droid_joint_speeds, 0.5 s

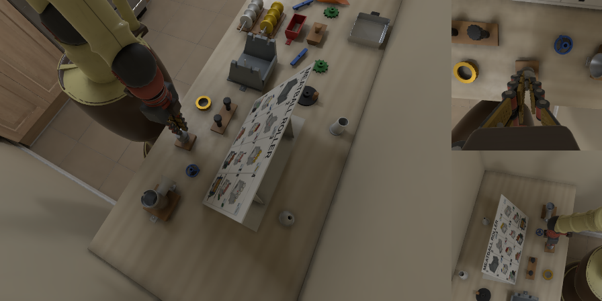R joints 6 -5 31 121 0 32 -24, 408 -35 111, 0 0 -100, 31 -95 0, 7. Torso joints 261. Base. Camera 755 -143 698, -29 22 -93, 79 61 -10

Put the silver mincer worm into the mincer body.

[0.05, -0.17, -0.20, -0.02, 0.00, 0.40, 0.13, 1.00, 0.000, 0.000, 0.000, 0.000]
